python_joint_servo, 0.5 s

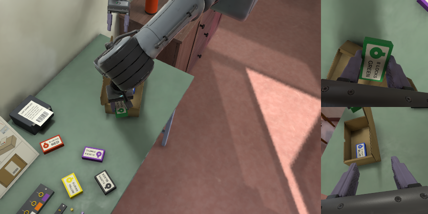R joints 83 8 -127 76 -13 34 -118, 426 115 991, -34 66 -67, 91 40 -7, 64. L joints 39 86 -92 121 -42 -26 67, 210 416 904, 0 0 -100, 71 70 0, 47. Torso joints 583. Base. Camera -156 937 1830, 20 -54 -82, -87 -49 11
right.servo_j([1.451, 0.137, -2.214, 1.333, -0.228, 0.585, -2.060])
right.gripper.move(0.064)
left.servo_j([0.682, 1.508, -1.607, 2.103, -0.739, -0.460, 1.164])
left.gripper.move(0.047)
torso.move(0.583)
base.move(0.000, 0.000, 0.000)

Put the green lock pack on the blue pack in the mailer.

left.servo_j([0.848, 1.174, -1.661, 2.128, -1.006, -0.610, 1.348])
left.gripper.move(0.043)
